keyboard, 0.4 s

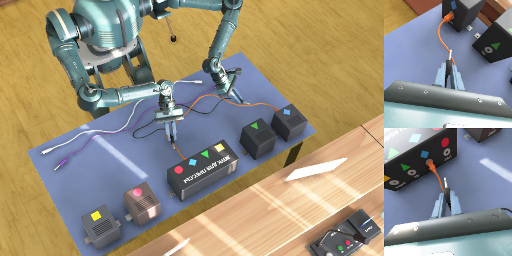R -21 1573 1041, 15 76 -64, -97 -1 -24, 13. L 262 1565 1243, 61 76 -23, -37 1 -93, 13. Base. Camera 1639, 3 82 57, 100 -4 0

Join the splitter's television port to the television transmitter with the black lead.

R> d53 f7 s6 q12 x12 L> a3 f11 s49 e22 x13
